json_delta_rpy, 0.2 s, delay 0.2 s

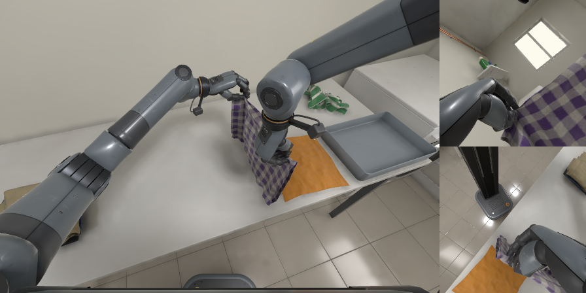R 423 -175 1089, 21 -67 -71, -22 68 -70, 0, tips 16 46 121, 24 58 124, 6 58 124, -13 54 121. L 679 -82 1087, 22 -66 -72, -22 69 -69, 0, tips 17 -44 121, 24 -58 124, 6 -57 124, -13 -53 121. Base. Head 0 52. Camera 126 0 1504, 62 0 -78, 0 -100 0

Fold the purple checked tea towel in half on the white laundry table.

{}
